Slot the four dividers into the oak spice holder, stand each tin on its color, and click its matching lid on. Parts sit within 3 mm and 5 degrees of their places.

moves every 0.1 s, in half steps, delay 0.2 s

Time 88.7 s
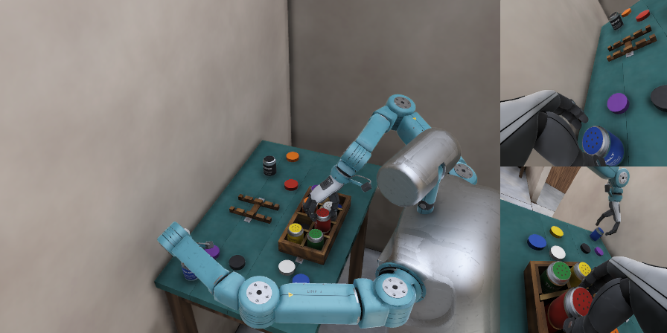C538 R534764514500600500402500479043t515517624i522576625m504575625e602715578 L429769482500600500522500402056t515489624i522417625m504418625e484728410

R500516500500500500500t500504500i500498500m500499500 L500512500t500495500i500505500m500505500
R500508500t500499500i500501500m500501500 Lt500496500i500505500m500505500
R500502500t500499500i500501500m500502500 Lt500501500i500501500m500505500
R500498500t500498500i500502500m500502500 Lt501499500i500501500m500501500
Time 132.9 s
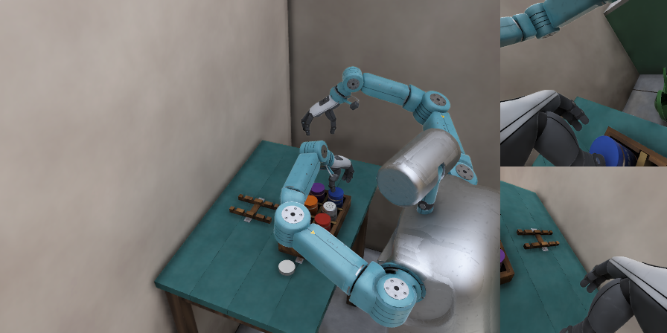C538 R542739597500600500400500507070t515504624i521589626m504590625e632715583 L554760548506600506423508437051t515487624i521421625m504420625e508722466

L500522502502500500500
L500522500
L498530500t500499500
L498536500
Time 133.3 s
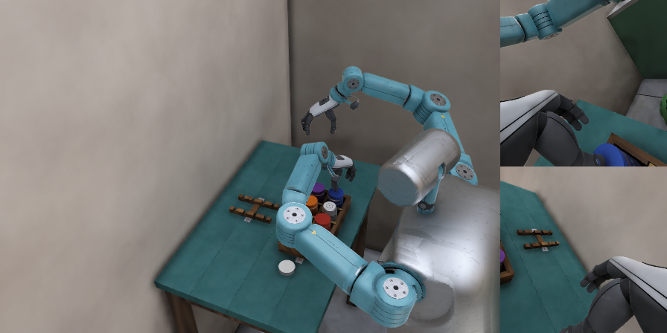C538 R542739596500600501400500507070t515504624i521589626m504590625e632715583 L556761550508599507423510437051t515487624i521421625m504420625e508723466

L498536500500500498500
hold
L499528502
L499522502t501500501
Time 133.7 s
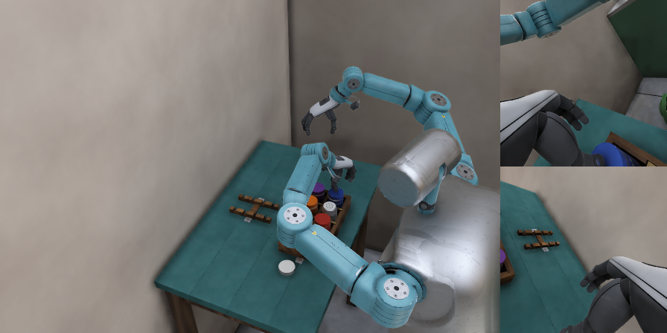C538 R542739596500600501400500507070t515504624i521589626m504590625e632715583 L556762549507600506423509436050t515486623i521421625m504420625e509723467

L498516500
L500510500t500500502
L500494500
L495478495501502498500t500503501i500497500m500497500
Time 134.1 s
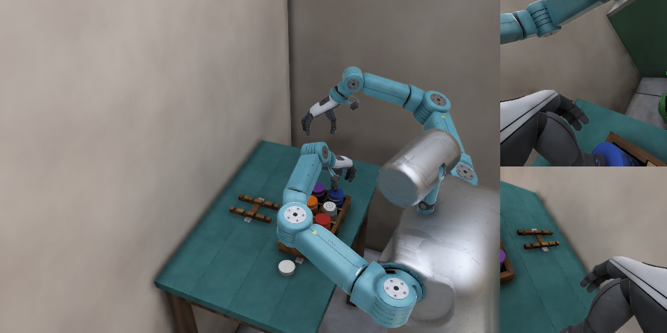C538 R542740596500600501400500507070t515504624i521589626m504590625e632715583 L555762549507600506423509436050t515486624i521421625m504420625e509723467

L476462471501510498500e480478476
L455458445500520500500t500502499e465476459
L438474425499528502500e454496448
L431496414499532502500e449512443
